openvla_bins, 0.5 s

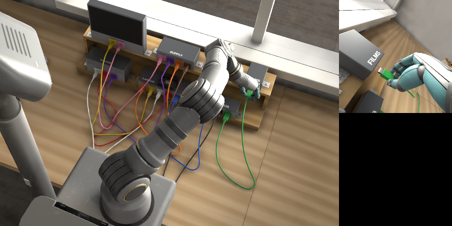R 254 -59 1547, 6 50 86, 89 37 -28, 9, tips 12 30 104, 20 53 105, 5 50 104. Base. Camera 2160, 4 -56 -83

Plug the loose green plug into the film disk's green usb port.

131 122 131 128 128 128 0 128 128 128 128 128 128 128 128 128 128 128 128
